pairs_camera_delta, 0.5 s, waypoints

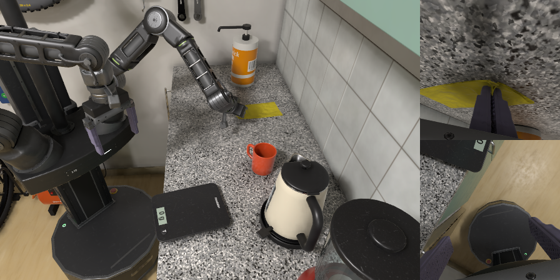R -269 -3 821, 1 75 66, -65 51 -56, 110. L 137 -117 1234, 41 11 90, -83 -36 42, 2. Camera 1650, 0 -75 -66

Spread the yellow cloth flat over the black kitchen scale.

R: position x=+23 y=-13 z=+15 rotation rx=-0.7 ry=+1.5 rz=-16.2 grip=-56 | L: position x=-2 y=-58 z=-54 rotation rx=-12.0 ry=+1.6 rz=+1.3 grip=+1
